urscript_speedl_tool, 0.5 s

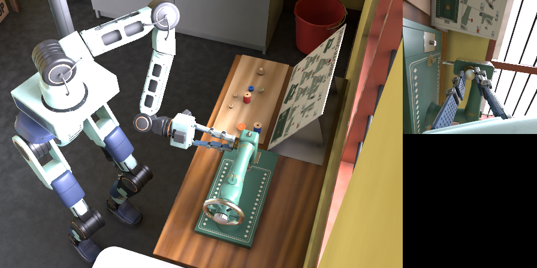R 54 1407 1026, 95 0 -32, 13 -91 39, 23. Base. Camera 1547, -2 80 60, 100 2 0

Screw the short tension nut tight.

speedl(in_tool([0.000, 0.001, 0.000, 0.00, -0.01, 0.98]), a=5)
rq_move(232)
set_base([0.000, 0.000, 0.000])
